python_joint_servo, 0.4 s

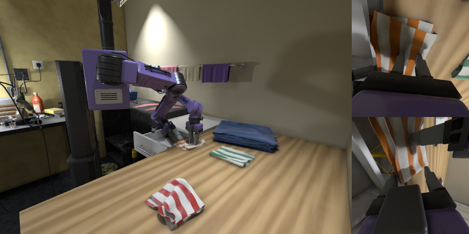R joints 82 -13 47 86 -65 -126 125, 396 -67 839, 39 -69 -61, 27 -55 79, 72. L joints 75 -4 75 62 -73 -83 -62, 493 -95 836, 0 0 -100, 44 -90 -1, 30. Torso joints 830. Base. Camera 109 -905 1230, 31 92 -26, 95 -32 1
right.servo_j([1.435, -0.221, 0.827, 1.509, -1.133, -2.191, 2.185])
right.gripper.move(0.072)
left.servo_j([1.303, -0.066, 1.302, 1.075, -1.282, -1.446, -1.074])
left.gripper.move(0.030)
torso.move(0.830)
base.move(0.000, 0.000, 0.000)

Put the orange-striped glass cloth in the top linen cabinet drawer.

right.servo_j([1.440, -0.221, 0.829, 1.513, -1.130, -2.191, 2.185])
right.gripper.move(0.040)
left.servo_j([1.300, -0.068, 1.303, 1.069, -1.282, -1.444, -1.079])
base.move(0.000, 0.000, 0.001)
